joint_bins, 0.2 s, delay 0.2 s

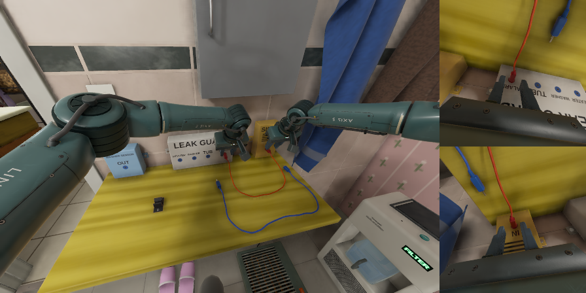R joints 111 41 -120 82 -87 52 -149, 634 -250 905, 48 9 -88, -18 98 0, 32. L joints 105 -4 -110 64 -96 72 -99, 597 -54 905, 48 7 -88, -17 99 -1, 32. Torso joints 292. Base. Camera 119 -4 1241, 84 -4 -54, -4 -100 0

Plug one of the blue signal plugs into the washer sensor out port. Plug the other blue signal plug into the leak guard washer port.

138 153 125 154 121 133 130 74 138 140 130 167 128 135 157 74 128 128 128 128
